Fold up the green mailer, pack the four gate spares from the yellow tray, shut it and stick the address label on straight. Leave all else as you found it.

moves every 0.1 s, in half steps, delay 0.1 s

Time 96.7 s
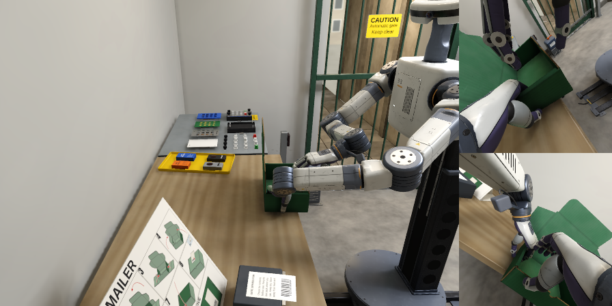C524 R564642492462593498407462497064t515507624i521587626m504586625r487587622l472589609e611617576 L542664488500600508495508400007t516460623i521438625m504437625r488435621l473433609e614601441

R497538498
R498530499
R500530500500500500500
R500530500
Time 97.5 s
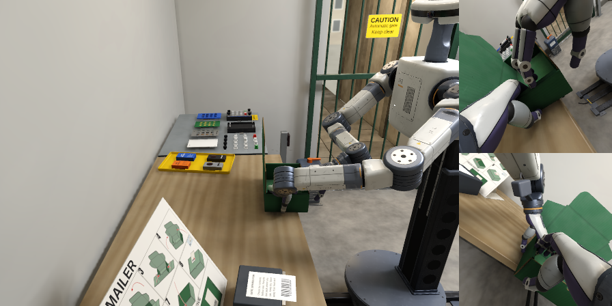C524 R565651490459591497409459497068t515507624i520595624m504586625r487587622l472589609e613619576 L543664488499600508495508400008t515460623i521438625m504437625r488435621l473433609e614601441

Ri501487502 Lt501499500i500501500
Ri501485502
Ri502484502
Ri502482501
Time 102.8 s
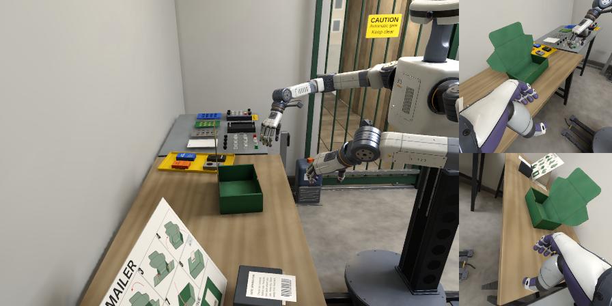C524 R548642600499600498453498412064t515507624i521586625m504587625r487587622l472589609e628590665 L574622470520591537587501450054t515488624i521418626m504418626r487418621l472416609e658577404

R508498562502464497500
R504500534503480500500e497492500
hold
R500500503
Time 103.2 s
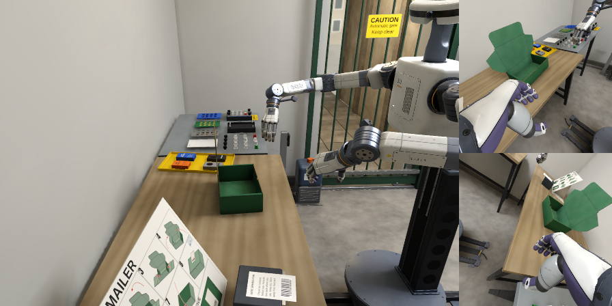C524 R550642611500600499473499404064t515507624i521586625m504587625r487587622l472589609e628589665 L574622470520591537587501450054t515488624i521418626m504418626r487418621l472416609e658576404

hold
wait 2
R500500500500498500500
L503500500
hold
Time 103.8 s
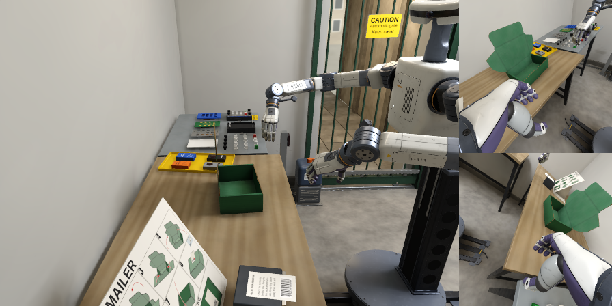C524 R550642611500600500474500403064t515507624i521586625m504587625r487587622l472589609e628589665 L574622470520591537587501450054t515488624i521418626m504418626r487418621l472416609e658576404

hold
hold
B502500501
B510500502
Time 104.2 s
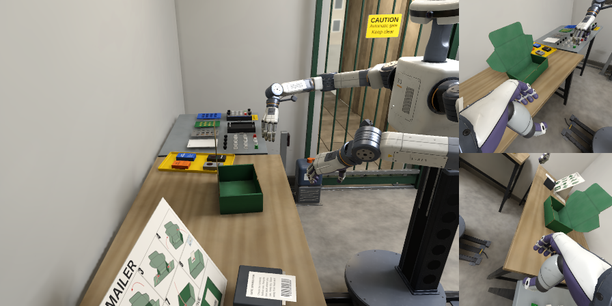C524 R549642611500600500474500403064t515507624i521586625m504587625r487587622l472589609e628589665 L574622470520591537587501450054t515488624i521418626m504418626r487418621l472416609e658576404

L499500502 B523500505
L494502501 B536499508
R491506498500500497500 B548498512
B556498513
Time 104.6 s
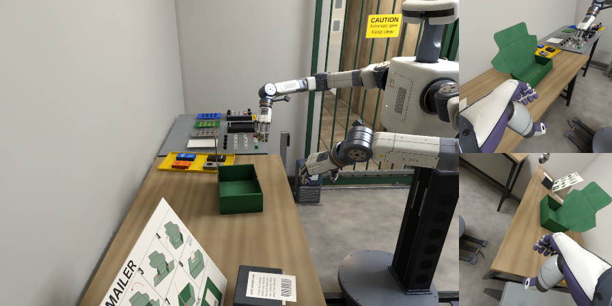C524 R534642608500600500476500403064t515507624i521586625m504587625r487587622l472589609e611589664 L562622468519591537588501453054t515488624i521418626m504418626r487418621l472416609e648576403

B562498515
B564497515
B562496515
B556496513
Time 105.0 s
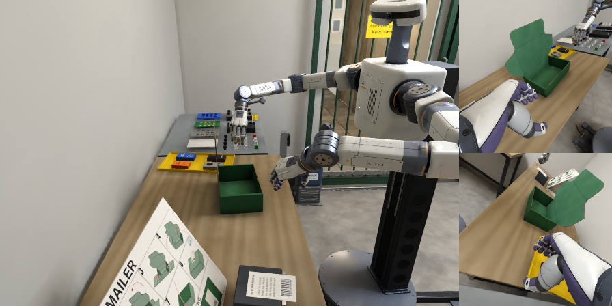C524 R504642602501600500481500402064t515507624i521586625m504587625r487587622l472589609e579589661 L538622463518591538590501456054t515488624i521418626m504418626r487418621l472416609e627576402

B549496512
B539496509
B527497506
B514498503
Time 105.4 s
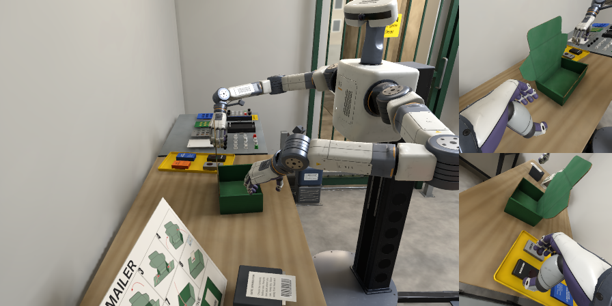C524 R484642598501600500483500401064t515507624i521586625m504587625r487587622l472589609e558589659 L522622460517591538591500459054t515488624i521418626m504418626r487418621l472416609e613576402

hold
hold
hold
hold
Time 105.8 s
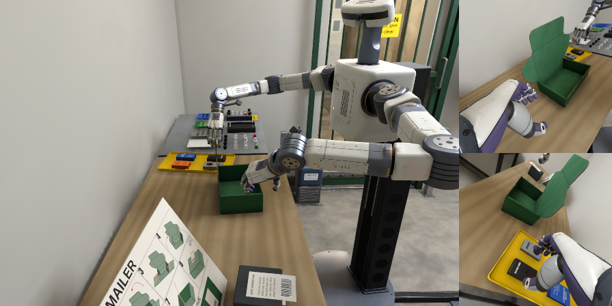C524 R485641598500600500484500401064t515507624i521586625m504587625r487587622l472589609e557589659 L523622460516591538591501459054t515488624i521418626m504418626r487418621l472416609e613576402

hold
hold
hold
hold
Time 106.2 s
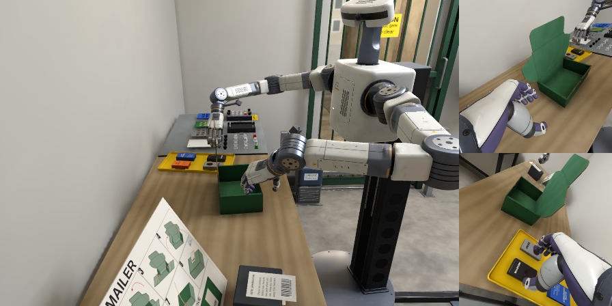C524 R484642598501600500484500401064t515507624i521586625m504587625r487587622l472589609e557589659 L522622460517591538591501459054t515488624i521418626m504418626r487418621l472416609e612576402

hold
hold
R497506500t500501500i500499500m500499500
R493534502t500504500i500498500r500499500l500499500
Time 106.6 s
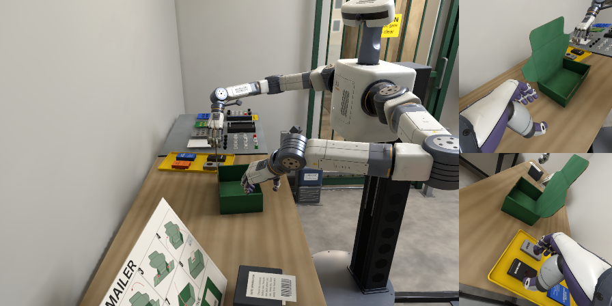C524 R484642598501600500484500401064t515507624i521586625m504587625r487587622l472589609e556589659 L522622460516591538591501459054t515488624i521418626m504418626r487418621l472416609e612576402

R489566507t500501500i500499500
R488580509
R488576506502500501500
R493566502
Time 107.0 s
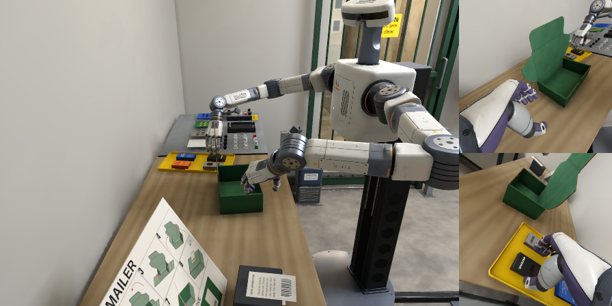C524 R482656599501600500484500401062t515509624i521585625m504586625r487586622l473588609e555595655 L522622460516591538591501459054t515488624i521418626m504418626r487418621l472416609e612576402

R500554500
R500532500
R500512500
hold
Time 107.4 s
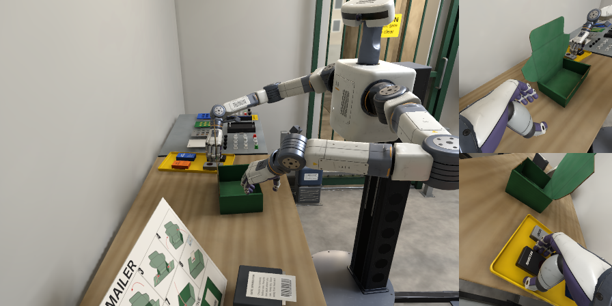C524 R481663599500600500484500401062t515509624i521585625m504586625r487586622l473588609e555598653 L522622460516591538591501459054t515488624i521418626m504418626r487418621l472416609e612576402

hold
Rt500505500i500495500m500495500r500495500l500495500
hold
R500502500500500500500t500505500i500495500r500495500l500496500
Rt500504500i500495500m500495500r500495500l500496500
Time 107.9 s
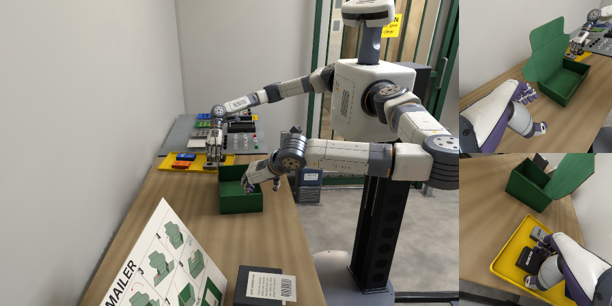C524 R481663599500600500484500401054t515513624i521582625m504581625r487581622l473583609e555598653 L522622460516591538591501459054t515488624i521418626m504418626r487418621l472416609e612576402

Rt500504500i500495500m500495500r500495500l500496500
Rt500504500i500495500r500495500l500496500
Rt500504500i500495500m500495500r500494500l500496500
Rt500499500i500495500r500494500l500496500
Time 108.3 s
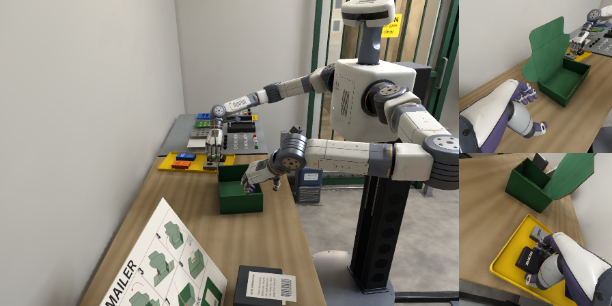C524 R481663599500600500484500401046t515516624i521577625m504577625r487576622l473578609e555598653 L522622460516591538591501459054t515488624i521418626m504418626r487418621l472416609e612576402

Ri500495500m500501500r500500499l500496500
Ri500495500l500496500
Ri500495500l500496500
Rt500505500i500498500m500498500r501500500
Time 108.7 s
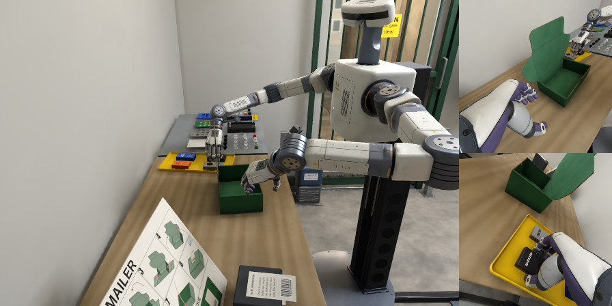C524 R481663599500600500484500401047t515513624i521574626m504577625r487576621l473573609e555598653 L522622460516591539591501459054t515488624i521418626m504418626r487418621l472416609e612576402

Rt501512499i500495499m500496500r500499500
Rt501518497i500492498m500494499
R500496500r500498500
R500486500t501517497i500489498m500494499l500498500
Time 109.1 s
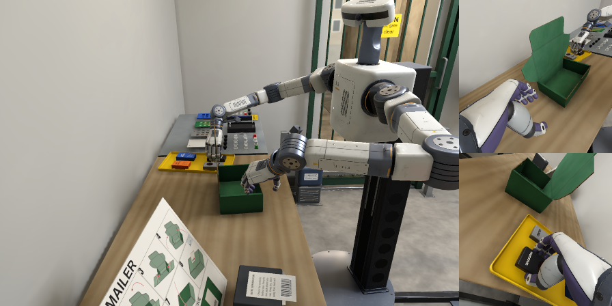C524 R481663599500600500484500401043t515517624i521575625m504575625r487575621l473572609e555598654 L522622460516591538591501459054t515488624i521418626m504418626r487418621l472416609e612576402

R500462500e501478511
R500432500r500498500e501466516
R508416493500510500500e510462526
R518416484500524500500e521464534
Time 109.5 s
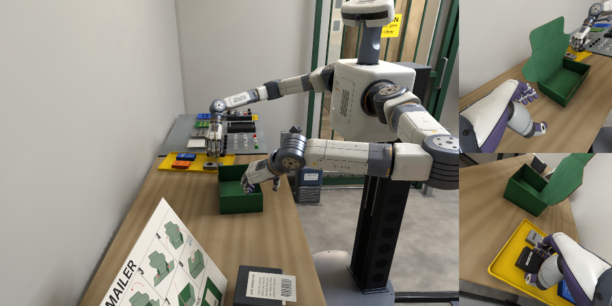C524 R482652599500600500482500402043t516517624i521575625m504575625r487575622l473570609e556593657 L522622460516591538591501459054t515488624i521418626m504418626r487418621l472416609e612576402

R528436474500538500500e532468540
R534462466500546500500e530470536
R539480462500552500500e531478532
R539486462498552499500
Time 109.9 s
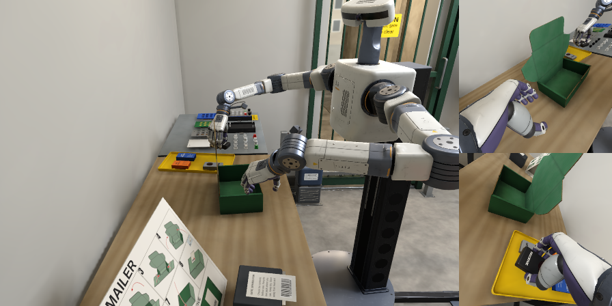C524 R488643593500600501453501411043t516517624i521574625m504575625r487575622l473570609e562587664 L522622460517591539591501459054t515488624i521418626m504418626r487418621l472416609e612576402

R539488457498552499500
R537490453498552499500
R533488445500554500500
R529488439500554500500
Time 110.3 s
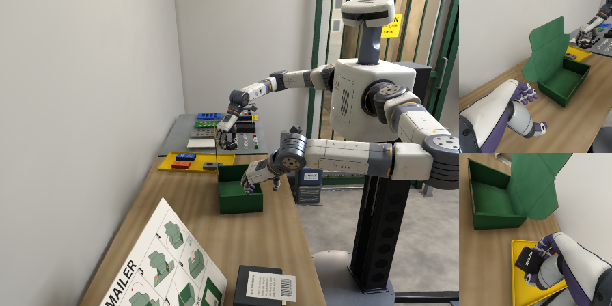C524 R496640584500600501425501434043t516517624i521574625m504575625r487575622l473570609e563586665 L522622460516591538591501459054t515488624i521418626m504418626r487418621l472416609e612576402

R527488430500552500500
R525488423500552500500
R520490412499550502500
R519494394499544502500e424530405
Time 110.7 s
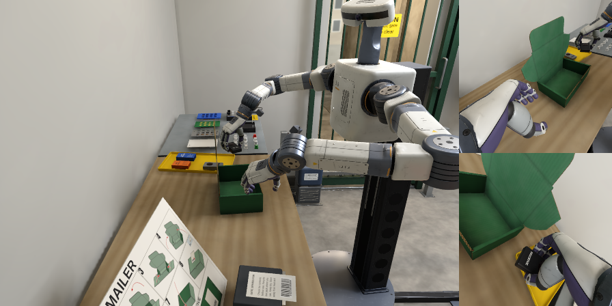C524 R501638568500600500407500464043t516517624i521574625m504575625r487575622l473570609e554592655 L522622460517591538591501459054t515488624i521418626m504418626r487418621l472416609e612576402

R516498381500532500500e422526389
R510502376500520500500e429524379
R507504377500514500500t500516497r500497499e442524376
R508506379500512500500e453520375
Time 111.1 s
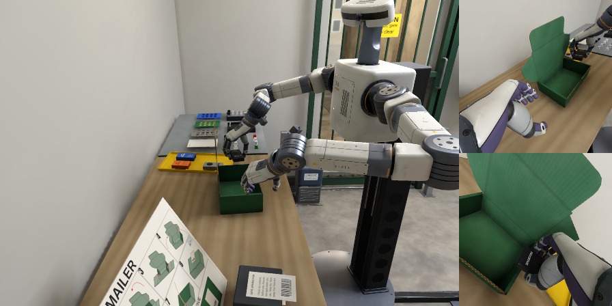C524 R503638544500600500402500481043t516516624i521574625m504575625r487575622l473570609e540597632 L522622460517591538591501459054t515488624i521418626m504418626r487418621l472416609e612577402

R509504378500510500500e463514372
R509506381500510500500e473510372
R509504378500510500500e482508370
R509506378500512500500e491506369
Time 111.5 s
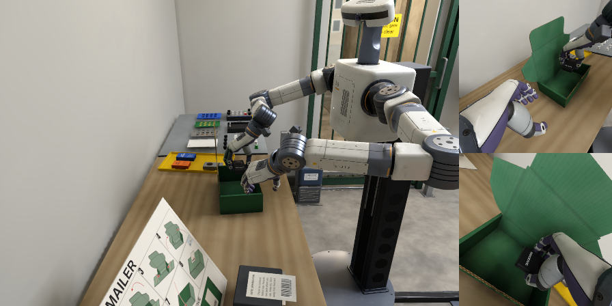C524 R505639520500600500401500488043t515516624i521574625m504574625r487574621l473570609e534599606 L522622460517591538591501459054t515488624i521418626m504418626r487418621l472416609e612576402

R507504397500510500500e499502390
R506502431e502498426
R502500468499502502500
R499500492
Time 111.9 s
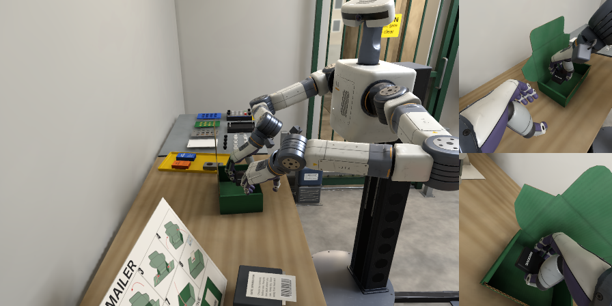C524 R506640504500600500400500493043t515516624i521574625m504574625r487574621l473570609e534599590 L522622460516591539591501459054t515488624i521418626m504418626r487418621l472416609e612576402

R500500500
hold
hold
R500536500
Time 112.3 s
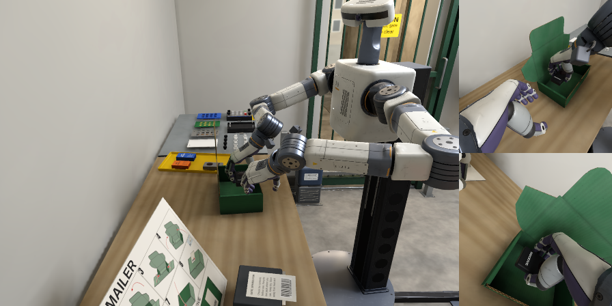C524 R506640504500600500400500493043t515516624i521574625m504574625r487574621l473570609e534599589 L522622460516591538591501459054t515488624i521418626m504418626r487418621l472416609e612576402

R499572502
R499594502
R499588502e517536501
R500572500e513526500
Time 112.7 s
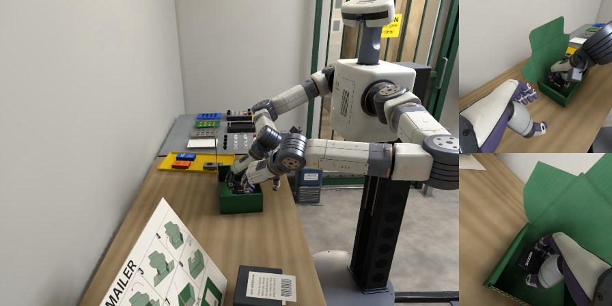C524 R506656504500600500400500493043t515516624i521574625m504574625r487574621l473570609e537607590 L522622460516591538591501459054t515488624i521418626m504418626r487418621l472416609e612576402

R500550500
R501526498
R500508500
hold
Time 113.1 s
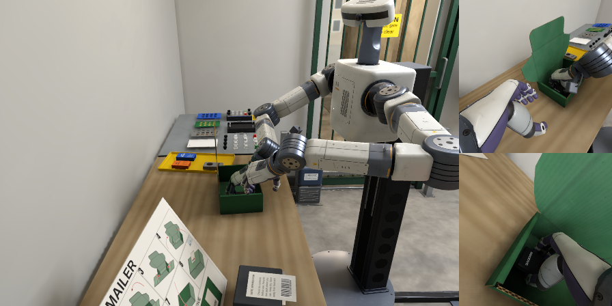C524 R506663504500600500400500493043t515516624i521574625m504574625r487574621l473570609e539609589 L522622460516591538591501459054t515488624i521418626m504418626r487418621l472416609e612576402

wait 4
R501498498
hold
hold
hold
R500498500t499508499i499495499m500497499r500499500
R500496500t501500500i500499500m500499500r500499500
R500494500t500498500i500502500m500502500r500502500l500502500
R500488500t500496500i501505500m500505500r500505500l500505500
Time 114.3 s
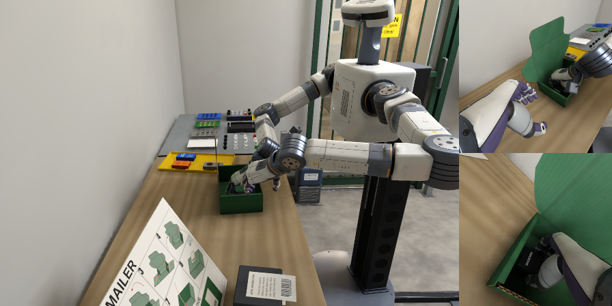C524 R506662504500600500400500493045t516514624i521574625m504574625r487574621l473570609e538609589 L522622460516591538591501459054t515488624i521418626m504418626r487418621l472416609e612576402

R499456502t500492500i500511500m500512500r500511500l500516500
R500420503t499493500m500510500l500516500
R499398504t500497500m500506500e478452503
R499400514501498498500
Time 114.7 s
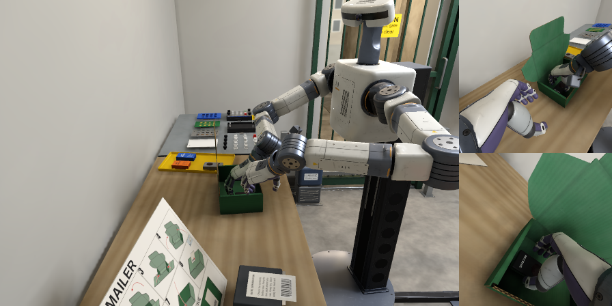C524 R506652504500600500400500493063t515507624i521585626m504585625r487584621l473587610e536604590 L522622460516591538591501459054t515488624i521418626m504418626r487418621l472416609e612576402

R497426556503494500500t500501500r500501500
R495456600503488502500
R492480633503484502500e502486638
R492494641503482502500e515484646
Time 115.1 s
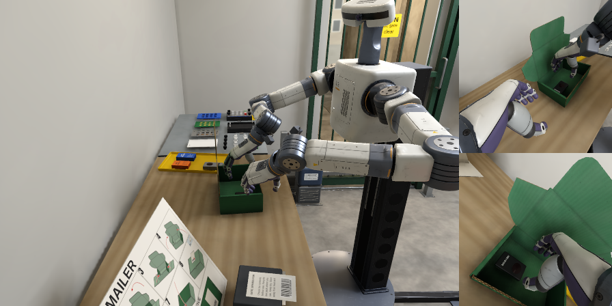C524 R505638518498600501401499487063t515508624i521586625m504586625r487585621l473588609e534599608 L522622460516591539591501459054t515488624i521418626m504418626r487418621l472416609e612576402

R492498641503482502500e530482647
R494500638503482502500e544480646
R493500639505484504500e556476643
R489500641505482504500
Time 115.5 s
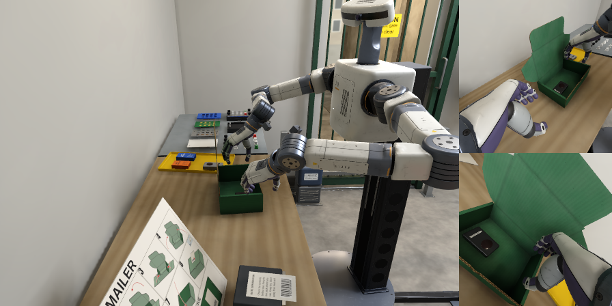C524 R504638546496600503403497475063t515508624i521586625m504586625r487585621l473588609e542595638 L522622460516591539591501459054t515488624i521418626m504418626r487418621l472416609e612576402

R477502637506474502500
R461508635506466505500
R446512628509460507500
R435516622511454509500e566462569
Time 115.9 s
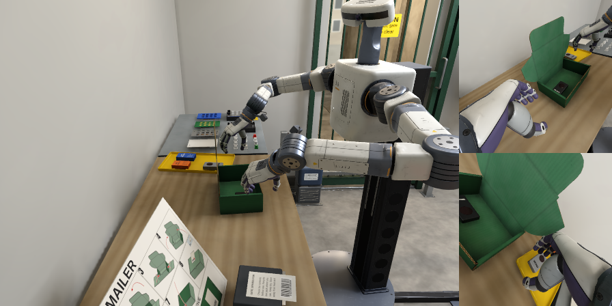C524 R498639574492599506410495456063t515508624i521586625m504586625r487585621l473588609e558588660 L522622460516591539591501459054t515488624i521418626m504418626r487418621l472416609e612576402

R427516613510450510500e549464548
R421516605510450510500e528474526
R411518582511450511500e499488502
R400518557511450511500
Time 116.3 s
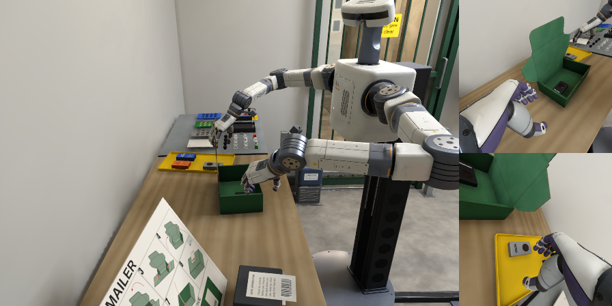C524 R483642596483598509430495429063t515508624i521586625m504586625r487585621l473588609e564583666 L522622460516591538591501459054t515488624i521418626m504418626r487418621l472416609e612576402

R392518535511448511500
R386516523511446511500
R391516516510450510500
R401516514510456510500
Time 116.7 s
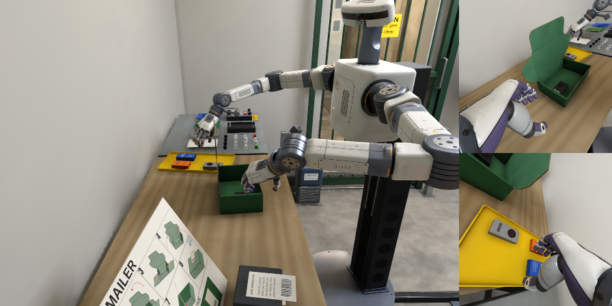C524 R461645603473596508460497409063t515508624i521586625m504586625r487585621l473588609e552588654 L522622460516591538591501459054t515488624i521418626m504418626r487418621l472416609e612576402

R416514513508462509500
R443510511508472506500
R465504509505484504500
hold
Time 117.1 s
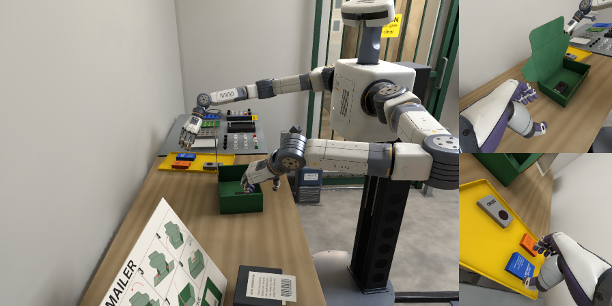C524 R446648605467594506482500402063t515508624i521586625m504586625r487585621l473588609e541590638 L522622460517591538591501459054t515488624i521418626m504418626r487418621l472416609e612576402

hold
R499500502
hold
hold
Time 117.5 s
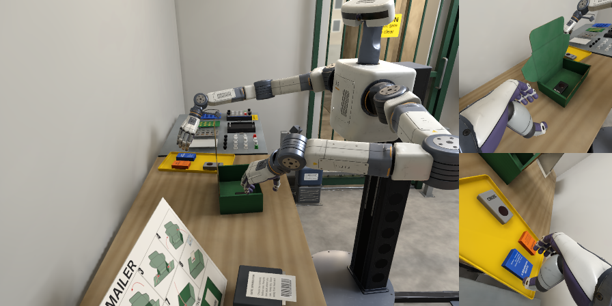C524 R445648605467594506483500401063t515508624i521586625m504586625r487585621l473588609e541590638 L522622460516591538591501459054t515488624i521418626m504418626r487418621l472416609e612576402

hold
hold
R498526503
R495550504
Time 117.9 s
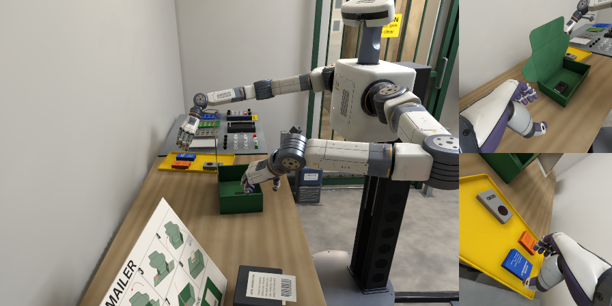C524 R444648605467594506483500401063t515508624i521586625m504586625r487585621l473588609e540591637 L522622460516591538591501459054t515488624i521418626m504418626r487418621l472416609e612576402

R494560501
R496548499
R500542500
R502538501
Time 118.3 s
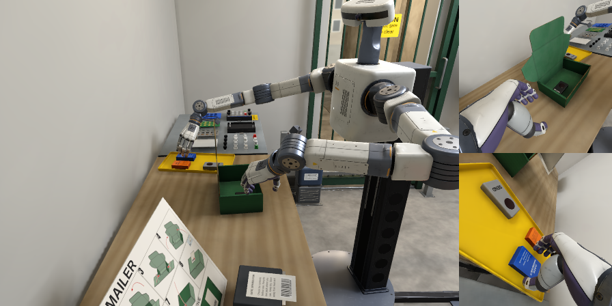C524 R443658605467594506483500401063t515508624i521586625m504586625r487585621l473588609e539596631 L522622460517591538591501459054t515488624i521418626m504418626r487418621l472416609e612576402

R502526501
hold
hold
hold
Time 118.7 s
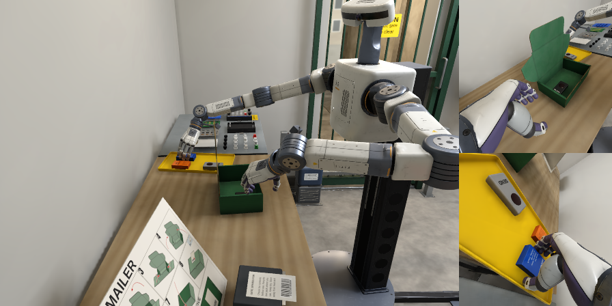C524 R444663605467594506483500401063t515508624i521586625m504586625r487585621l473588609e539597629 L522622460516591538591501459054t515488624i521418626m504418626r487418621l472416609e612576402

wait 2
R497502500i500499500
hold
Ri500499500
R499502502
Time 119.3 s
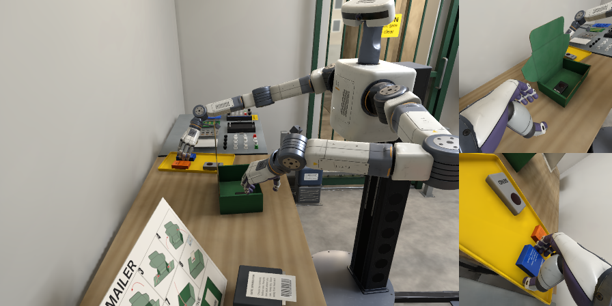C524 R444663606467594506483500401063t515508624i521586625m504586625r487585621l473588609e539597628 L522622460516591538591501459054t515488624i521418626m504418626r487418621l472416609e612576402

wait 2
Rt500505500i500495500m500495500r500495500l499496500
hold
Rt500505500i500495500m500495500r500495500l500496500
Rt500504500i500495500m500495500r500495500l500496500
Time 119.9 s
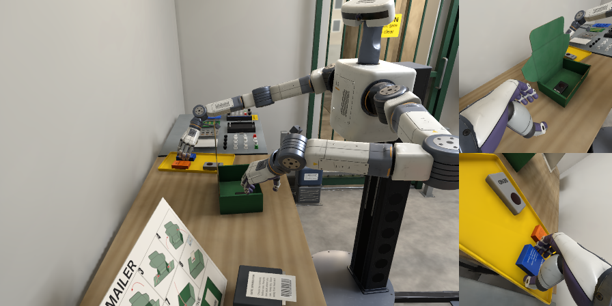C524 R443663606467594506483500401054t515512624i521582625m504581625r487581621l472584609e538597628 L522622460516591538591501459054t515488624i521418626m504418626r487418621l472416609e612576402

Rt500504500i500495500m500495500r500495500l500496500
Rt500504500i500495500m500495500r500495500l500496500
Rt500499500i500495500m500499500r500495500l500496500
Ri500495500r500495500l500496500
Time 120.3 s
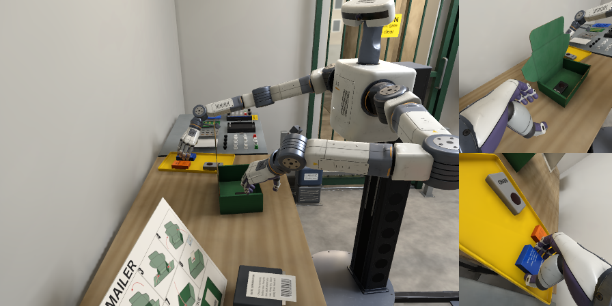C524 R443663606467594506483500401048t516514625i520578625m504577626r487575621l473579609e538597628 L522622460516591538591501459054t515488624i521418626m504418626r487418621l472416609e612576402

Ri501495500r500501500l500496500
Ri501495500r500502500l500496500
Ri500495500l500496500
Rt500505500i500498500m500498500r500499500l500498500
